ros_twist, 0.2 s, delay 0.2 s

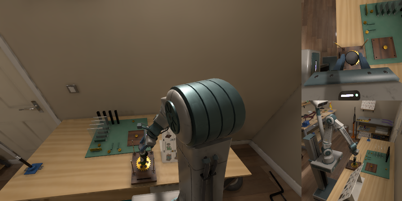R 373 165 243, -1 49 -87, 100 1 0, 42. Base. Camera 12 143 811, 83 -7 -55, -9 -100 0

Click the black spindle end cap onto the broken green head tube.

twist: {linear: {x: -0.004, y: -0.003, z: -0.096}, angular: {x: 0.00, y: 0.00, z: 0.00}}
gripper: {position: 0.032}
cmd_vel: {linear: {x: 0.000, y: 0.000}, angular: {z: 0.00}}
